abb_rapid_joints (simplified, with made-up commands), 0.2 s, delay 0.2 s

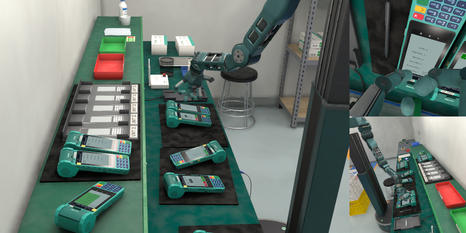R joints 45 23 53 -36 -43 -100, 429 -381 85, 30 -8 -95, 17 99 -3, 9, tips 0 0 152, 17 10 113, -17 10 113. Torso joints 813. Base. Camera 385 1474 906, 4 -89 -44, -100 -6 3
MoveAbsJ [45.0,23.4,52.9,-36.4,-43.2,-99.6], v10, fine, tool0;
g_MoveTo 9.2;
Set_thumb [0.0,0.2,152.2];
Set_index [16.7,9.6,112.7];
Set_middle [-16.7,9.6,112.7];
Set_torso [813.3];
Set_base [0.0,0.0,0.0];

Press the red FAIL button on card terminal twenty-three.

MoveAbsJ [44.8,27.2,41.3,-42.3,-37.4,-92.5], v300, fine, tool0;
g_MoveTo 9.3;
Set_thumb [0.0,0.2,153.1];
Set_index [16.9,9.6,112.7];
Set_middle [-16.9,9.6,112.7];
